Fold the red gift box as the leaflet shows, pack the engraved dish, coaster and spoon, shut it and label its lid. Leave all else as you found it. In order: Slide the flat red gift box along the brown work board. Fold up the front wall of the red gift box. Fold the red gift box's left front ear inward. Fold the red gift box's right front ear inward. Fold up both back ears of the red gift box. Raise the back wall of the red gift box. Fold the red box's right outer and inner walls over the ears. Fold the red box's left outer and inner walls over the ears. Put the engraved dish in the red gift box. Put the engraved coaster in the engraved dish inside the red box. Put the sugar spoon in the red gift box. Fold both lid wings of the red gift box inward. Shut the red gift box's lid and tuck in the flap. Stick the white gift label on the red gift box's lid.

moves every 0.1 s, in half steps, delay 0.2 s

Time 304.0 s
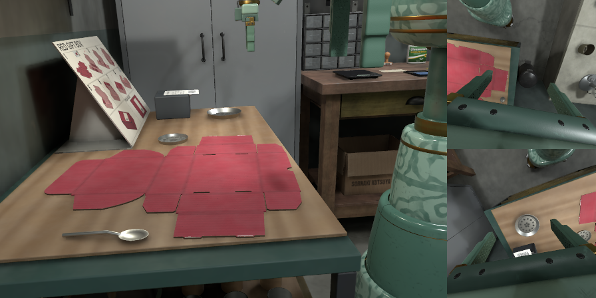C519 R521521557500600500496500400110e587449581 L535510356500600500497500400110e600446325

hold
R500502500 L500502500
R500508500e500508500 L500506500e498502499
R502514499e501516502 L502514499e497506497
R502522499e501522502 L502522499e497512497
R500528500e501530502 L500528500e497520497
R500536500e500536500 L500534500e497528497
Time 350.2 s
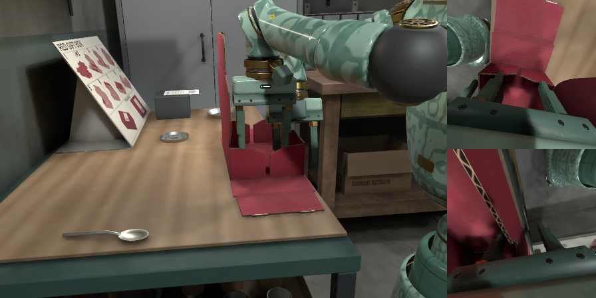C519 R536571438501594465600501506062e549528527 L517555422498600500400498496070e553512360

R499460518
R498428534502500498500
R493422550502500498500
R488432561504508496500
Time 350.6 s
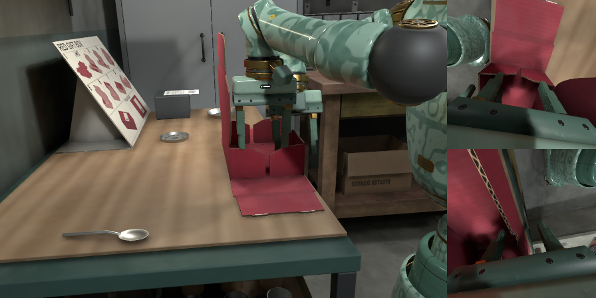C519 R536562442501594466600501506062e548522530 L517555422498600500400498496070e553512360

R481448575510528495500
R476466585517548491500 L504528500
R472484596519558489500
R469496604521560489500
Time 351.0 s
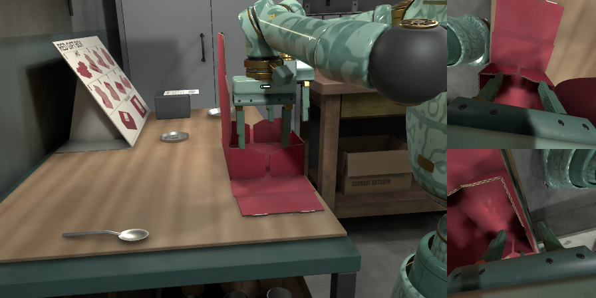C519 R533551457499596472599497486062e551510541 L517555422498600500400498496070e553512360

R469500608521560491500
R469502608521560491500
R469504608521560491500
R469510606519560491500
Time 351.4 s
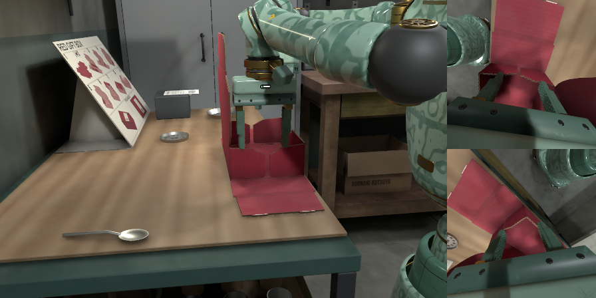C519 R527550480496599487583496445062e558502552 L517555422498600500400498496070e553512360

R467520602515558491500
R467530600510558495500
R465542598506558496500
R466552596504558498500
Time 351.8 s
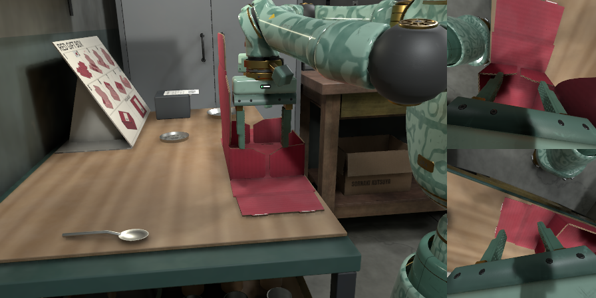C519 R521554502500600498551499414062e565500560 L517555422498600500400498496070e553512360

R464558592502556500500
R466556582500550502500
R481534549500530502500
R493512516
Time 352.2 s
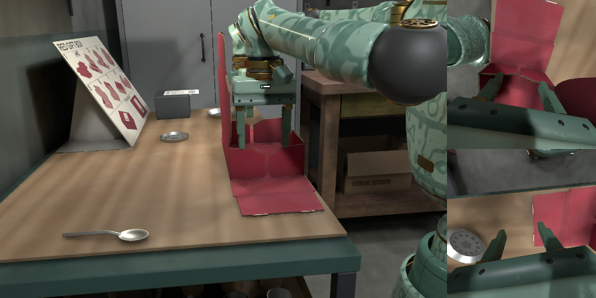C519 R514565522500600499512499401062e570505565 L517555422498600500400498496070e553512360

hold
R498500498502500500500
hold
hold
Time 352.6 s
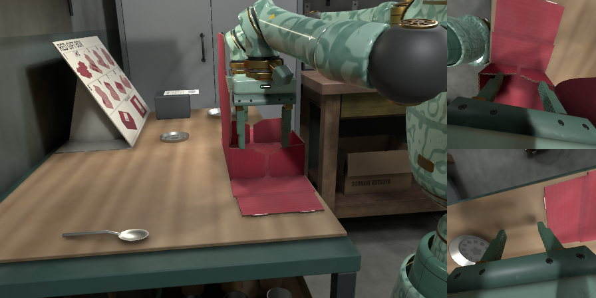C519 R513567524500600500507500400062e571506565 L517555422498600500400498496070e553512360

hold
hold
R496502500
R494502500
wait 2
